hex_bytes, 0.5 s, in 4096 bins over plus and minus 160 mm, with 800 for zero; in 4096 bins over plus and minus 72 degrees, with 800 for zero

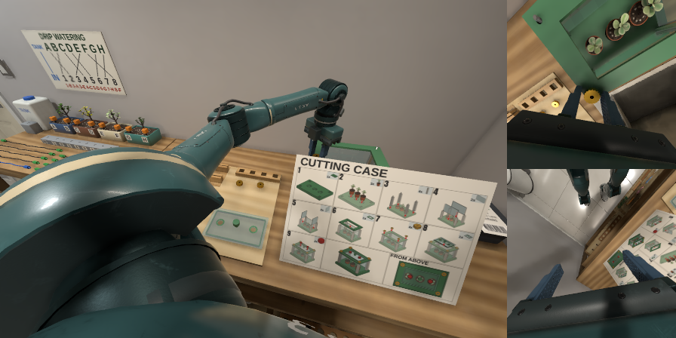R 315 158 -4, 0 100 0, -61 0 80, 110. L 214 371 539, 0 100 0, 50 0 -87, 35. Base. Head 53 38. Camera 541, 0 62 78, 100 0 0

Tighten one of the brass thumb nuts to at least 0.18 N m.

8008008008008008000007FC8018007FE802184AD6800800800800800
